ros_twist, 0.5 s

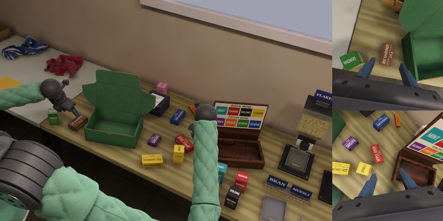R 754 -537 182, 47 9 -88, 66 -69 28, 61. L 742 100 115, 42 -8 -91, -19 -98 0, 67. Base. Camera -294 -667 1143, 75 21 -63, 31 -95 5

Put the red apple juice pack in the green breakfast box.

right_twist: {linear: {x: 0.098, y: 0.081, z: -0.119}, angular: {x: 0.37, y: 0.35, z: 0.20}}
right_gripper: {position: 0.061}
left_twist: {linear: {x: 0.000, y: 0.000, z: 0.000}, angular: {x: 0.00, y: 0.00, z: 0.00}}
left_gripper: {position: 0.067}
cmd_vel: {linear: {x: 0.000, y: 0.000}, angular: {z: 0.000}}
